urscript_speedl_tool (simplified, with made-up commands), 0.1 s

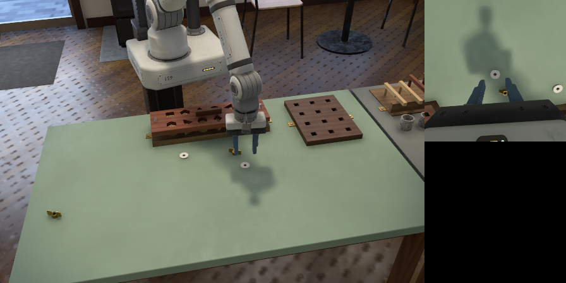R 67 794 964, 0 100 0, -100 0 -5, 44. Base. Camera 1642, -3 62 79, 100 4 0

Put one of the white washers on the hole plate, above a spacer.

speedl(in_tool([0.008, 0.003, 0.081, 0.02, -0.08, -0.25]), a=5)
rq_move(153)
set_base([0.000, 0.000, 0.00])
